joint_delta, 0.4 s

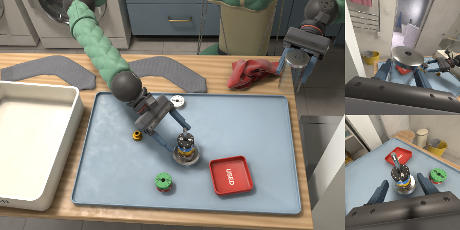R joints 80 27 -77 83 -73 48 -34, 918 103 89, 15 80 -58, 98 -18 0, 77. L joints 126 77 -118 136 29 -53 -101, 714 349 260, 96 -8 -26, -9 -100 0, 57. Torso joints 507. Camera 1428 386 1023, -50 -29 -82, -42 90 -6

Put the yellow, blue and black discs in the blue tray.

R495468487475489482501500 L501499501501501499500490
